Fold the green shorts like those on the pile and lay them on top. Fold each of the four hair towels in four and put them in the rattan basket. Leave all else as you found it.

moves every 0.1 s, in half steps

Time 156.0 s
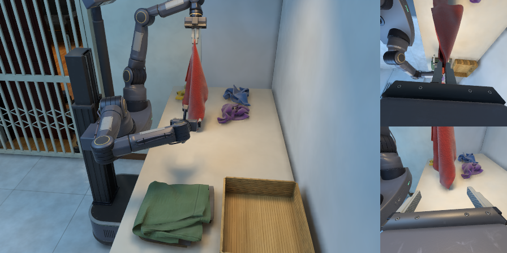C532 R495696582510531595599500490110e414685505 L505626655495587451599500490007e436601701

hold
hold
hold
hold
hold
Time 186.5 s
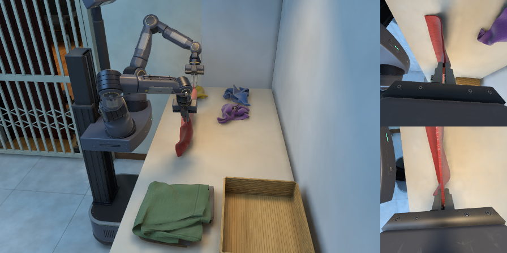C532 R494699583504593537600500490004e423626529 L504698678494582443599500490004e441621741

R536528496 L536530496
R538532496 L538530498e546536513
R538532496 L538530498e545538511
R538530496 L538532498
R538530496 L538532498
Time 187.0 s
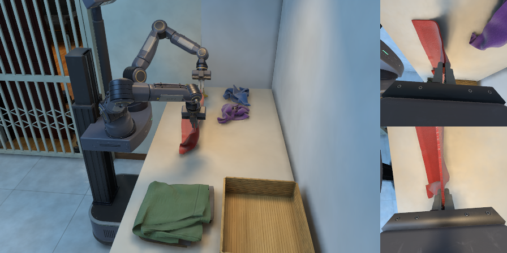C532 R505707582504593537599500490004e434633527 L514707677494582443599500490004e453630744

R540532496 L538532498
R540532496 L540532498
R540532496 L540532496
R536528494 L536530496
R522518496 L522518500
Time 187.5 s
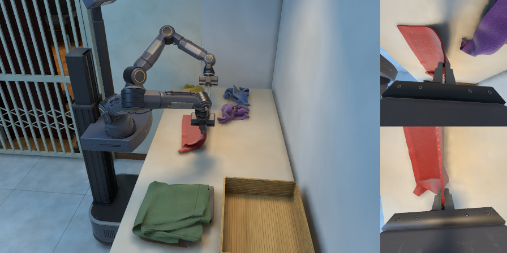C532 R515715581504593537600500490004e444641527 L524715675494582443599500490004e463638743

hold
hold
L496498500
hold
hold
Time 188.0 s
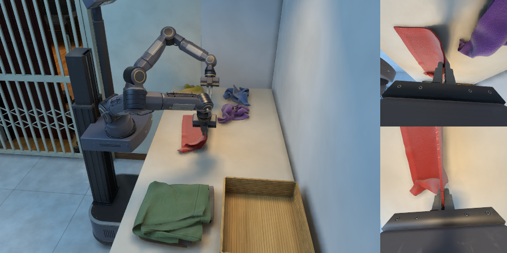C532 R516716581504593537599500490004e445642527 L526716675494582443599500490004e464639743

R498498500
R494492501498500500500 L494492501
R478470500492500501500 L478470502498500500500
R462446498486500502500 L462446504496500500500e461470508
R454434499482500502500 L454434507e451464509
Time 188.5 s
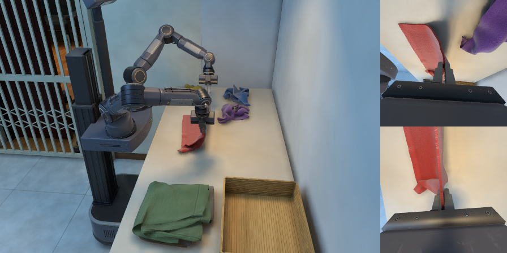C532 R513711581504595532599500490004e442636529 L522711676494581442600500490004e460635743

R454434499480500502500e464446524 L454434505496502500500
R454434499480500502500e462450524 L454436505494502501500
R453434497482498502500 L452436503
R450438500482498502500 L448438504
R446442502482500502500 L446440504498500500500
